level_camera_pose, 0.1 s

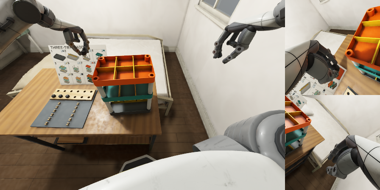R 292 205 339, -1 100 1, -28 -1 96, 19, tips 16 33 134, 26 68 135, 6 68 136, -10 43 71. L -296 259 478, -1 100 -2, -48 -2 -88, 16, tips 16 -36 133, 26 -68 135, 6 -67 135, -11 -47 60. Base. Head -17 52. Camera 625, 0 79 62, 100 0 0
R573551335499600501472499596019t500500500i500500500m500500500r500500500 L426565369499600498452498412016t500500500i500500500m500500500r500500500 B500500500 E500500

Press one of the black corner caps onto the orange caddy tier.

Rt500501500 L441565371500600498454498411001t504464483i496522491m500517492
